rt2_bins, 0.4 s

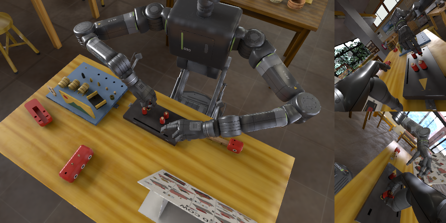R 393 -110 51, 1 3 -100, 12 99 3, 14, tips 15 33 124, 24 62 125, 7 61 125, -10 43 56, -22 41 51. L 501 73 81, 12 -41 -90, -27 86 -43, 96, tips 15 12 123, 23 -106 124, 6 -106 125, -10 -40 66, -21 -39 60. Base. Camera 916 205 900, -51 -21 -83, -40 91 1

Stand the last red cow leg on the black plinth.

0 128 128 125 128 128 128 255 128 128 128 128 128 128 128 128 128 128 128 128 128 128 128 128 128 128 128 128 128 0 128 128 128 128 128 128 128 128 128 128 128 128 128 128 128 128 128 128
